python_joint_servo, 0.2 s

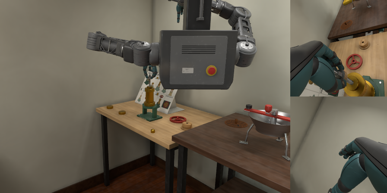R joints 125 16 -75 94 57 -102 80, 517 14 694, 52 1 -85, 84 -19 51, 96, tips 15 -12 123, 21 106 124, 4 106 125, -13 107 122. L joints 111 61 -114 105 -46 68 107, 455 211 297, 0 0 -100, 26 97 0, 19, tips 16 -29 124, 24 -64 125, 6 -64 125, -10 -41 58. Torso joints 407. Base. Camera -1128 220 564, 97 1 -25, 1 -100 0
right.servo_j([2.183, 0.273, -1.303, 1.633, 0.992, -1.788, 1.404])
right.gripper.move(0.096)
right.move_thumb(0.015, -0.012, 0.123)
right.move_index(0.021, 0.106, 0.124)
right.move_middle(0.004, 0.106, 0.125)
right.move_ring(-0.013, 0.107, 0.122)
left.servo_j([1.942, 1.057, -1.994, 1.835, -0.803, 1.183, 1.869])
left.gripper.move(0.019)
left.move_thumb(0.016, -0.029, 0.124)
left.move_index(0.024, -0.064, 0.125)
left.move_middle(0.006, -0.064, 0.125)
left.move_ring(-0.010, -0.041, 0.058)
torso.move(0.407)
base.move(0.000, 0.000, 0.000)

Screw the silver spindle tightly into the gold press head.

right.servo_j([2.183, 0.273, -1.302, 1.632, 0.992, -1.787, 1.404])
left.servo_j([1.868, 0.912, -1.930, 1.680, -0.753, 1.460, 1.485])
left.gripper.move(0.005)
left.move_thumb(0.017, -0.057, 0.113)
left.move_index(0.022, -0.049, 0.120)
left.move_middle(0.006, -0.052, 0.120)
left.move_ring(-0.010, -0.042, 0.056)
